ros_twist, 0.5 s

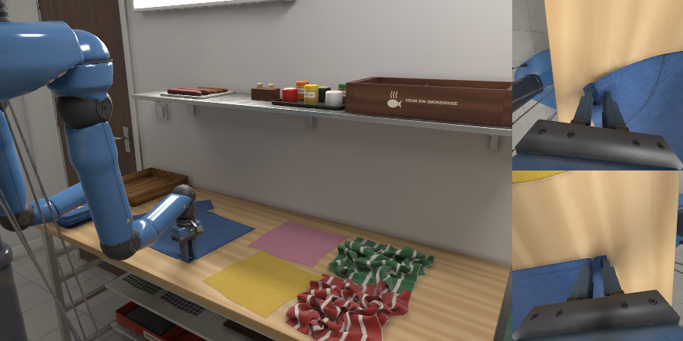R 449 -146 15, 1 0 -100, -99 16 -1, 21. L 414 210 15, 0 0 -100, 99 -16 0, 21. Base. Camera -499 -1032 724, 80 51 -30, 53 -85 -2

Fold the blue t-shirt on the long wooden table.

right_twist: {linear: {x: 0.001, y: 0.000, z: 0.000}, angular: {x: 0.00, y: 0.01, z: 0.00}}
right_gripper: {position: 0.015}
left_twist: {linear: {x: 0.000, y: 0.000, z: 0.002}, angular: {x: 0.00, y: 0.00, z: 0.00}}
left_gripper: {position: 0.015}
cmd_vel: {linear: {x: 0.000, y: 0.000}, angular: {z: 0.000}}
